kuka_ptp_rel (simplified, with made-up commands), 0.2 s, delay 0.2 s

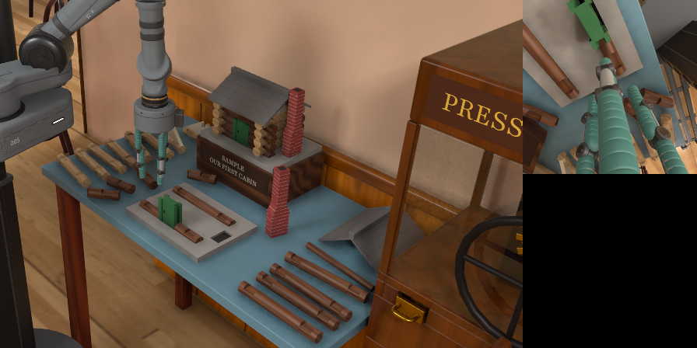R joints -76 46 37 140 0 4 29, 307 278 122, -1 0 -100, 0 -100 0, 48. Torso joints 863. Base. Camera 1215 -918 997, -39 77 -50, 87 48 7

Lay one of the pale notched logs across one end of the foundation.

PTP_REL {A1 0.08, A2 0.13, A3 -0.14, A4 0.25, A5 0.84, A6 -0.18, A7 -0.96}
SET_base({forward 15.7, left -4.9, turn_left 6.53})
